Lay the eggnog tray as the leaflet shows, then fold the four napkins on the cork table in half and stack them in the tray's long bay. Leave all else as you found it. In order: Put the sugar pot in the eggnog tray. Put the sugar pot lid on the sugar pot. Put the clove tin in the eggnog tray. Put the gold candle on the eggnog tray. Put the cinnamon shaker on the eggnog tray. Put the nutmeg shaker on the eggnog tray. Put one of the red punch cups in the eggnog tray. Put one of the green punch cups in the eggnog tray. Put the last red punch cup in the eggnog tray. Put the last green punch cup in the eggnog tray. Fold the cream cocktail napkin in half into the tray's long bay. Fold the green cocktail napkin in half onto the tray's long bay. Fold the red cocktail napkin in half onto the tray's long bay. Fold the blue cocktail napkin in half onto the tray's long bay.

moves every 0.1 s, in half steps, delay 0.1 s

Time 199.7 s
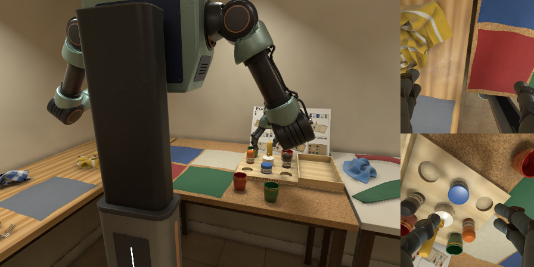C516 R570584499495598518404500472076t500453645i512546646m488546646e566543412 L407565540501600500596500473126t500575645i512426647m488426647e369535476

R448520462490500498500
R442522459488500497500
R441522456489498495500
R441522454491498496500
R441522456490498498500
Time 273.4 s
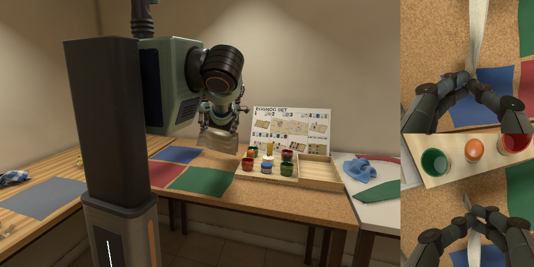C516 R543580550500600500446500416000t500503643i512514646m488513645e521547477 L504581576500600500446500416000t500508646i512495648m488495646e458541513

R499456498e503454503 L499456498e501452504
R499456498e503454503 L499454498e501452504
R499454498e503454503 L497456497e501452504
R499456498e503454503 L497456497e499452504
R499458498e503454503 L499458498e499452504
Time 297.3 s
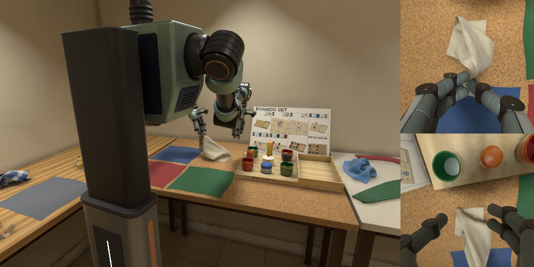C516 R550585551497600508453506412055t500464645i512536646m488536647e526544473 L500590574530595496458510410000t500508646i512495648m488495646e444549508

hold
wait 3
R499500498 L499496498
R499506498e503504503 Le501504504
R499516498e503514503 Le503512505
R499524498e503522503 Le504520507
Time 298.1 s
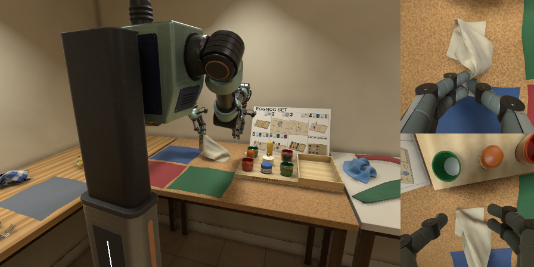C516 R550586551497600508453506412055t500464645i512536646m488536647e526544472 L500590574531595496458510410000t500508646i512495648m488495646e444550508

R499528498e503528503 Le504524507
R499532498e503532503 Le506526510
R499534498e503532503 Le506526510
R500532498e503530503 Le506522510
R500526498e503526503 Le504520509
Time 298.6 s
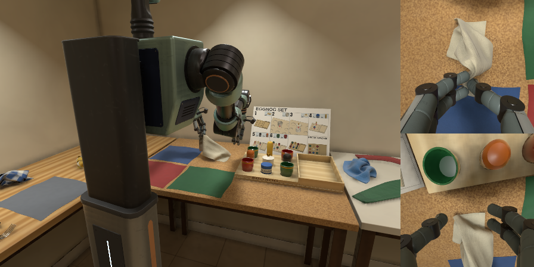C516 R550595551497600508453506412055t500464645i512536646m488536647e526553473 L500590574531595496458510410000t500508646i512495648m488495646e445557509

R499522498e503522503 Le504516507
R499512498e503512503 L500498498
R499504498
hold
hold
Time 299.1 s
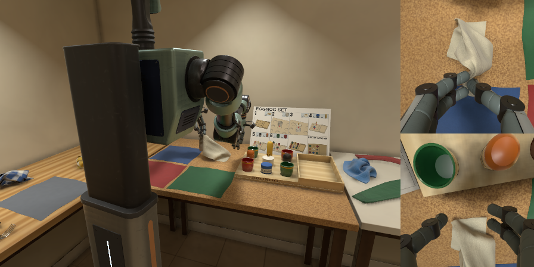C516 R550600552497600508453506412055t500464645i512536646m488536647e526558473 L500589574531595496458510410000t500508646i512495648m488495646e446561511

hold
R493502502501498502500t500505500i500495500m500495500
R487504509505498505500
R481506518508498510500t500505500i500495500m500495500
R478508523509498513500t500501500i500499500m500499500
R475510525509496513500t500504499i500497499m500496499 L499498498
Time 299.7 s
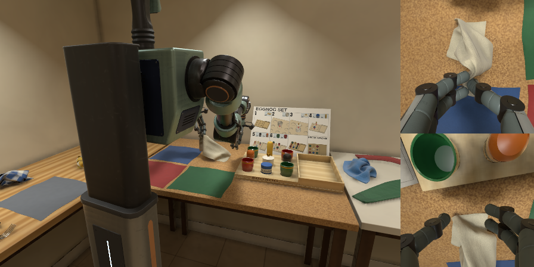C516 R547601554493599511454507411047t500468645i512532647m488532647e526558473 L500590574531595496458510410000t500508646i512495648m488495646e446561511

R475510527511496513500t500501500i500498500m500498500
R475508525511496513500t500503500i500498500m500497500
R476508523510496511500t500506499i500496499m500496499
R479508519508498510500t500500501i500499500m500499500
R482506516508498510500t500498500m500501500
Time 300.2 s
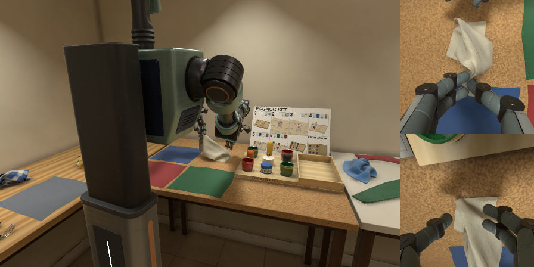C516 R541604562481596519456509411040t500472645i512529646m488528646e527556474 L500590574531595496458510410000t500508646i512495648m488495646e446561511

R486504513506498508500i500501501
R490502508t500498500
R495500503502500500500
R498498500502500500500
R499498496
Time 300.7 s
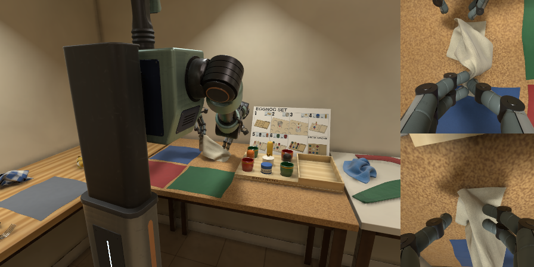C516 R537606565476594523457511410042t500470645i512529647m488529646e528554475 L500590574531595496458510410000t500508646i512495648m488495646e446561511

R499498496
hold
hold
R496506499
R496514499
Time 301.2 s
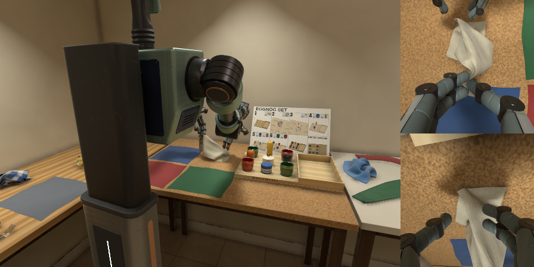C516 R537606565476594523457511410042t500470645i512529647m488529646e528555475 L500590574531595496458510410000t500508646i512495648m488495646e446561511

R496518499
R494520499
R492522500
R492522500500502500500
R494520500
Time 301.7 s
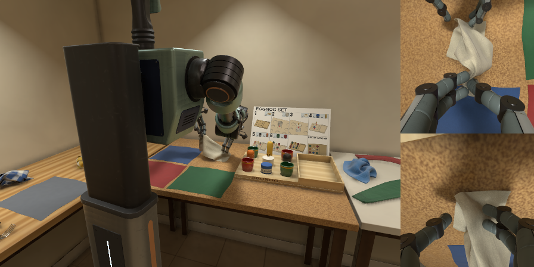C516 R536612566476594523457511410042t500470645i512529647m488529646e528555475 L500590574531595496458510410000t500508646i512495648m488495646e446561511

R494518500
R494514499
R496510499
R497506497
hold
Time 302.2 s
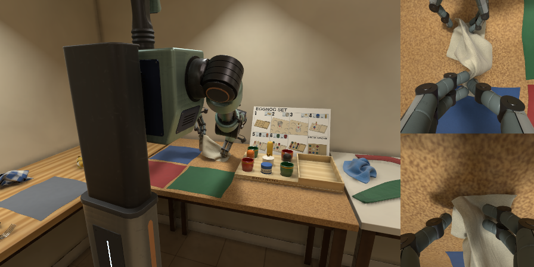C516 R535617567476594523456511411042t500470645i512529647m488529646e528554476 L500590574531595496458510410000t500508646i512495648m488495646e446561511

hold
hold
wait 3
Rt500501500i500498500m500499500
Rt500505500i500495500m500496500
Ri500495500
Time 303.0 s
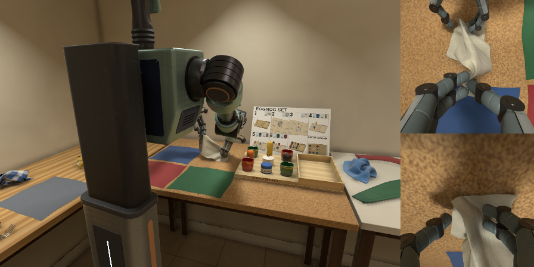C516 R535617566476594523456511411041t500470645i512528647m488529646e527554476 L500590574531595496458510410000t500508646i512495648m488495646e446561511

Rt500505500i500495500m500496500
Rt500505500i500495500m500496500
Rt500505500i500495500m500496500
Rt500505500i500495500m500496500
Rt500505500i500495500m500496500
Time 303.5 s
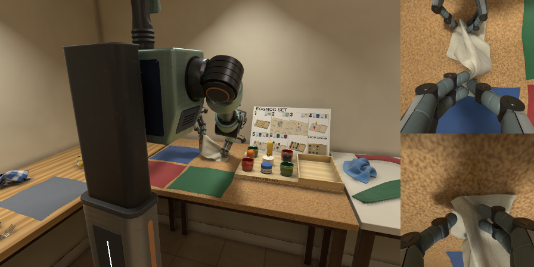C516 R535617566476594523456511411027t500478645i512521647m488523646e527554476 L500590574531595496458510410000t500508646i512495648m488495646e446561511

Rt500504500i500495500m500496500
Rt500504500i500495500m500496500
Rt500504500i500495500m500496500
Rt500504500i500495500m500496500
Rt500504500i500495500m500496500
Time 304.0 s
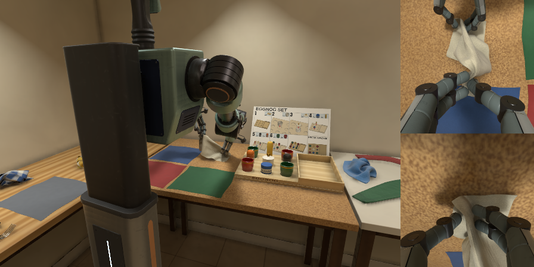C516 R535617566476594523456511411014t500484645i512514647m488517646e528554476 L500590574531595496458510410000t500508646i512495648m488495646e446561511

Rt500504500i500495500m500496500
Rt500504500i500495500m500496500
Rt500504500i500495500m500496500
Rt500504500i500495500m500496500
Rt500504500i500494500m500496500
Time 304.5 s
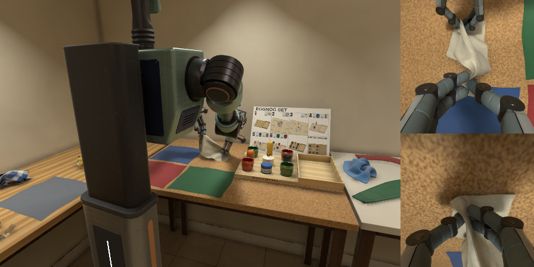C516 R535617566476594523456511411002t500490645i512507647m488512646e528554476 L500590574531595496458510410000t500508646i512495648m488495646e446561511

Rt500504500i500494500m500495500
Rt500505500m500495500
Rt500506500m500495500
Rt500505499m500495500
Rt500501499m500494500
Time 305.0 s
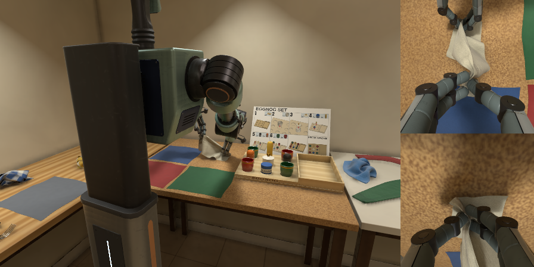C516 R535617566476594523456511411000t500493647i512505649m488507647e528554476 L500590574531595496458510410000t500508646i512495648m488495646e446561511

Rm500494500
Rt500508497i500492497m500497498
Rt500512496i500491496m500496497
Rt500514494i500489495m500494496
hold
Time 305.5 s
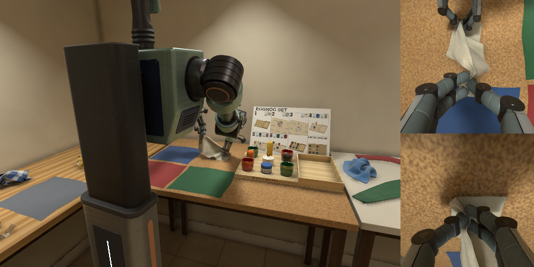C516 R535617567476594523456511411000t500493647i512505649m488505647e527554476 L500590574531595496458510410000t500508646i512495648m488495646e446561511

Rt500513494
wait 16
R499496498
R499494496
R501490494 L499496498
R503488495 L496496499501498502500
R504486493
R504484491 L498496500501500504500
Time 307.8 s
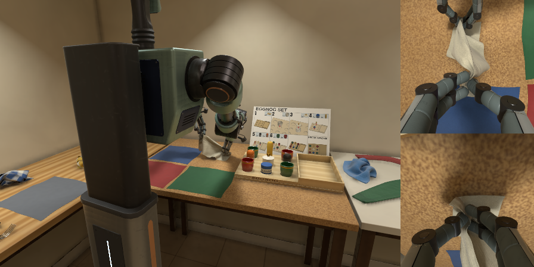C516 R535616566476594523456511411000t500493647i512505649m488505647e527554476 L500590574530595496458510410000t500508646i512495648m488495646e446561511

R504482491499500498500 L498494500
R504478491 L496494499501500504500
R504474491 L494496499501500504500
R505474489 L496496499501500504500
R505472489499500498500 L496494501500500506500
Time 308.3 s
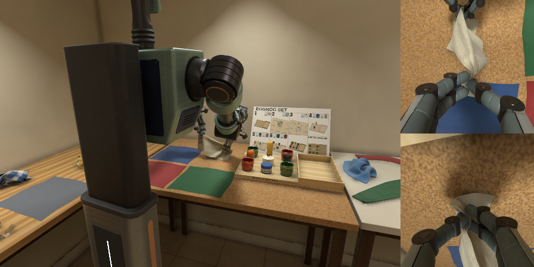C516 R537611565477595523456511411000t500493647i512505649m488505647e527556474 L499589574527596497458509410000t500508646i512495648m488495646e447560511

R505470489 L496494501500500506500
R503468488499502498500 L496494501503500505500
R501468488 L496494499503500505500
R499466489 L496494499500500506500
R500466490 L496494501500500506500
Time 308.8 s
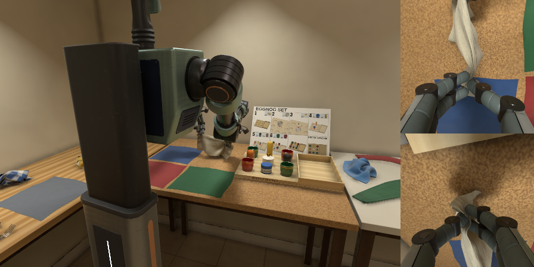C516 R538603562479595522455511411000t500493647i512505649m488505647e526557473 L498588575522598498458508410000t500508646i512495648m488495646e448558511

R500468490499502498500 L496496501500500506500
R498468491 L496494501502500507500
R496468491
R496468491 L498494500501500504500
R496472493499500498500 L498496501500500506500
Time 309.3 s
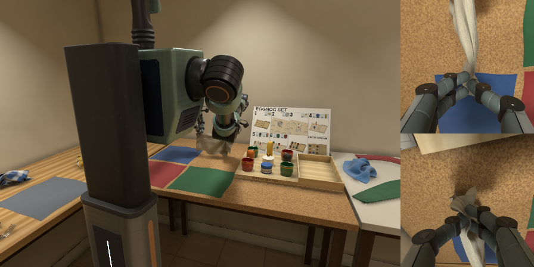C516 R538595560480596522455511411000t500493647i512505649m488505647e525558474 L497587576516599499457506410000t500508646i512495648m488495646e449557512

R496476493 L498496501501500504500
R495476495 L496496501501500504500
R493478494500502500500
R495482495 L498496500501500502500
R497486495 L498496500501500502500
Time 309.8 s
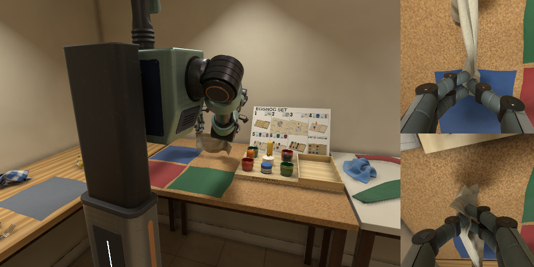C516 R537588559481596521454511412000t500493647i512505649m488505647e523557474 L497587577512599499457505410000t500508646i512495648m488495646e451555513

R497490497
R499492498
R499494498
hold
hold
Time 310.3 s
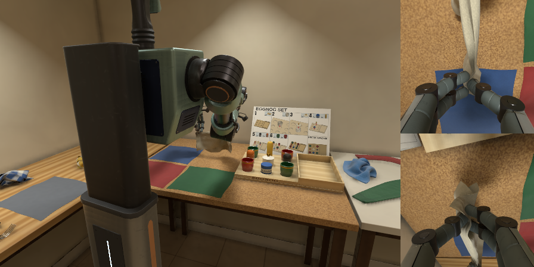C516 R536586558481596521454510412000t500493647i512505649m488505647e523557475 L497586577511599500457505410000t500508646i512495648m488495646e451555513

hold
hold
hold
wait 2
R499500498498502500500 L498498500500502502500
R497500497496504501500 L496500501500504502500
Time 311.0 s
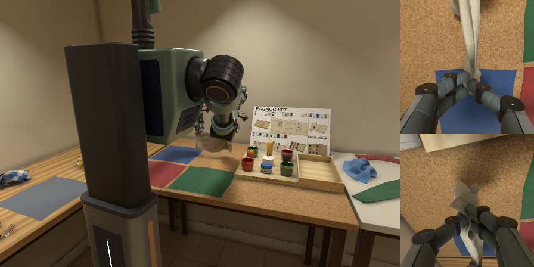C516 R536586558481596521454510412000t500493647i512505649m488505647e523557475 L497587577511599500457504410000t500508646i512495648m488495646e451555513

R493502496493506504500 L493502502502508500500
R489506495490506506500 L493504502502510500500
R486508497490508508500 L492506506501510502500
R483506496490510508500 L490508508501512502500
R481506495488512507500 L490508508501514502500
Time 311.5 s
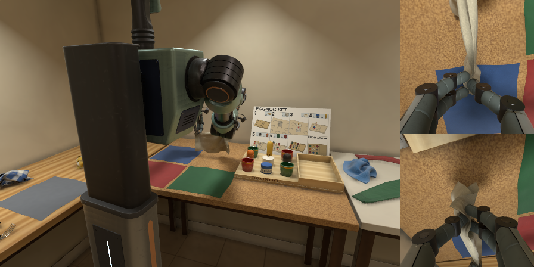C516 R533588558478596515448501415000t500493647i512505649m488505647e523555476 L495588579509600500450504414000t500508646i512495648m488495646e450554514

R479508495487512509500 L487508509500514502500
R477508494487512509500 L487506511501514502500
R475508494485512509500 L486506513501516502500
R472506495485512511500 L486504513501516502500
R470504495485514511500 L484504513501516502500
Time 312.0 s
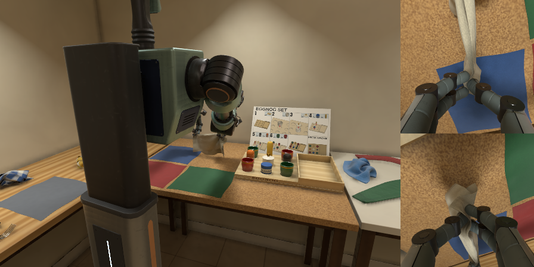C516 R527591557471596505439486422000t500493647i512505649m488505647e523552478 L492591582507600499438503422000t500508646i512495648m488495646e448553516

R470500495485512511500 L484502513501516502500
R470498495485512509500 L484498513501516502500
R468496494485514509500 L484496513501516502500
R468494494487514509500 L486494513501516502500
R468492496487512511500 L486490513501516502500
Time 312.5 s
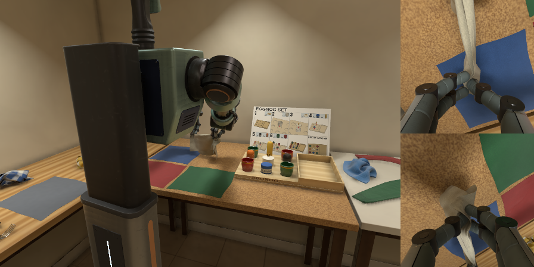C516 R519591556463593496432470433000t500493647i512505649m488505647e523547481 L488591586504600499426502432000t500508646i512495648m488495646e447551519

R468490496487512511500 L487488511501516502500
R468486496487512509500 L487486511501514502500
R468484494487510509500 L487484511501512502500
R468482494488510507500 L487482509501512502500
R472482495490510508500 L490480508501512502500
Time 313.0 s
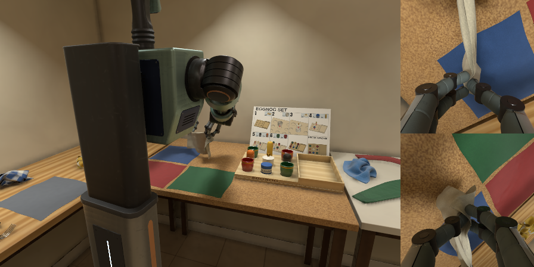C516 R510588556453588489429456446000t500493647i512505649m488505647e522543483 L484588590502600500418501443000t500508646i512495648m488495646e445548522

R474480496490510508500 L490480506500512502500
R476480496490508506500 L490480506500512502500
R476482496492506506500 L490480506502510500500
R478482497492506506500 L493482504502508500500
R484484496495506505500 L493486502500506500500
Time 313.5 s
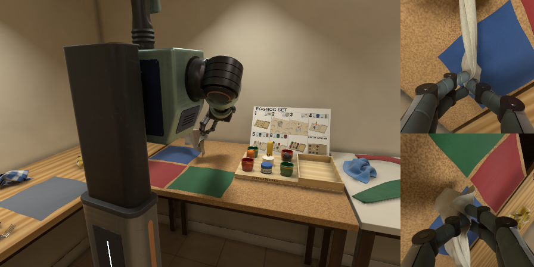C516 R503584556447584485428447456000t500493647i512505649m488505647e521540485 L482584593501600500412501452000t500508646i512495648m488495646e445545524

R486486497495504503500 L496486501500504502500
R491490496 L498488500500504502500
R495492497500502502500 L500492498
L499496498
hold
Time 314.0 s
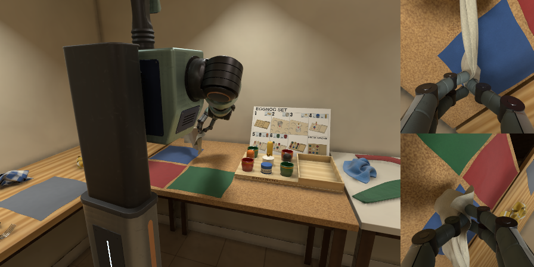C516 R500581556445582484428444460000t500493647i512505649m488505647e521538486 L481581594500600500411500455000t500508646i512495648m488495646e445543526

hold
hold
hold
hold
R502498492 L501498496
